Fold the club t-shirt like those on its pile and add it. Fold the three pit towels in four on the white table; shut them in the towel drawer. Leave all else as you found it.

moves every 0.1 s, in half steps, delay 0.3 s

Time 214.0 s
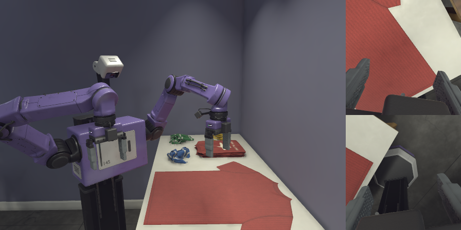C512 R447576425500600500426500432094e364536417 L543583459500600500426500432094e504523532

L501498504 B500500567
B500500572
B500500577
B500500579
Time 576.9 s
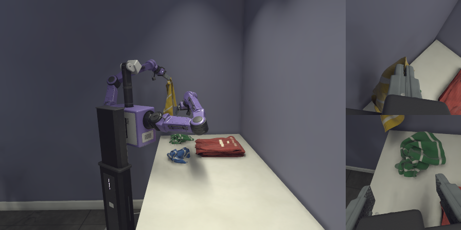C512 R515588679476565572595500532090e535583562 L491526753567557547558500418002e377527721

R494496491 B446500498
B440500498
B437500499
B437500500
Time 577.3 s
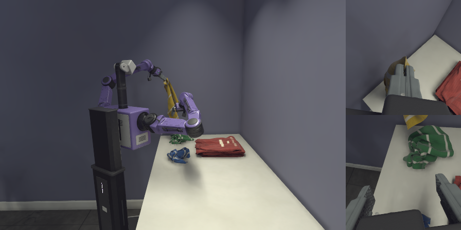C512 R505588666476565572595500532090e527583551 L481526740567557547558500418002e369527710

B438500500
B442500500
B449500500
B459500500
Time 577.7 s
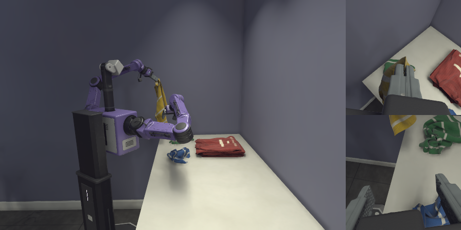C512 R489588644476565572595500531090e511583529 L465526718567557547558500418002e353527689

B470500500
B482500500
B493500499
B500500494
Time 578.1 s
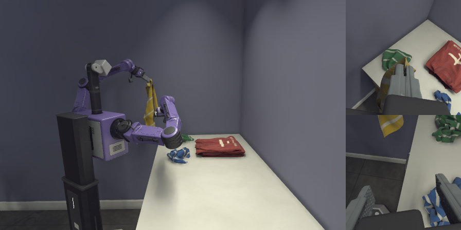C512 R476588627476564573595500531090e497583511 L451525700567557548558500418002e339527671

B501500486
B501500476
B500500465
R499498494 L501496494 B500500455
